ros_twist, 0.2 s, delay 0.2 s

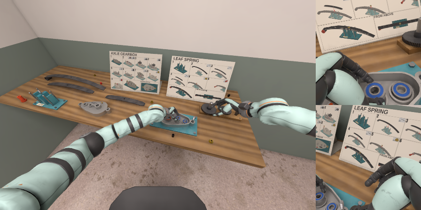R 466 -272 189, 11 63 -77, 99 -17 0, 24, tips 12 14 104, 13 65 105, 5 36 62. L 528 -123 51, -10 -60 -79, -99 17 0, 17, tips 13 -18 104, 13 -58 106, 5 -38 54. Base. Head 0 41. Camera 122 -2 589, 69 0 -73, 0 -100 0

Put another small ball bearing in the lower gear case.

right_twist: {linear: {x: 0.000, y: 0.000, z: 0.000}, angular: {x: 0.00, y: 0.00, z: 0.00}}
right_gripper: {position: 0.023}
right_thumb: {thumb_x: 0.000, thumb_y: 0.000, thumb_z: 0.000}
right_index: {index_x: 0.000, index_y: 0.000, index_z: 0.000}
right_middle: {middle_x: 0.000, middle_y: 0.000, middle_z: 0.000}
left_twist: {linear: {x: 0.000, y: -0.001, z: -0.014}, angular: {x: 0.00, y: 0.00, z: 0.00}}
left_gripper: {position: 0.002}
left_thumb: {thumb_x: 0.000, thumb_y: 0.000, thumb_z: 0.000}
left_index: {index_x: 0.000, index_y: 0.000, index_z: 0.000}
left_middle: {middle_x: 0.000, middle_y: 0.000, middle_z: 0.000}
cmd_vel: {linear: {x: 0.000, y: 0.000}, angular: {z: 0.00}}
head: {pan: 0.00, tilt: 0.00}
